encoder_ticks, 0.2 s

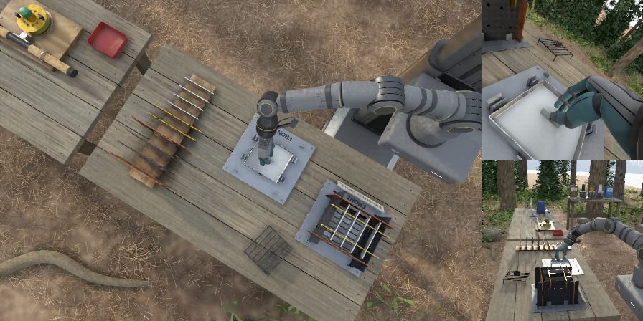R joints 65 66 6 50 42 70 -82, 417 -407 848, 3 29 -96, 99 12 7, 7, tips 14 29 105, 18 49 105, 5 48 105. Torso joints 525. Base. Camera 610 -407 1919, -12 -7 -99, -51 86 0
2793,2799,2112,2617,2522,2839,1112,7,14,29,105,18,49,105,5,48,105,525,0,0,2048

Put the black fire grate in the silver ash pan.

2792,2733,2109,2616,2514,2889,1160,16,13,25,104,18,53,106,4,53,105,525,0,0,2048
